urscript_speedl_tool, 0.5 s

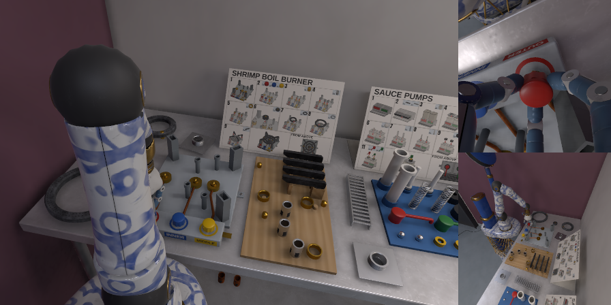R -184 633 529, 0 100 1, -45 -1 89, 27, tips 0 -21 146, 20 11 146, -18 11 145. Base. Camera 701, 4 62 78, 100 -6 0

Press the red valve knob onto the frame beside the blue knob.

speedl(in_tool([-0.001, 0.000, 0.039, 0.00, 0.00, 0.00]), a=5)
rq_move(234)
set_thumb([0.000, 0.002, -0.002])
set_index([-0.002, 0.000, -0.002])
set_middle([0.002, -0.001, 0.000])
set_base([0.000, 0.000, 0.000])
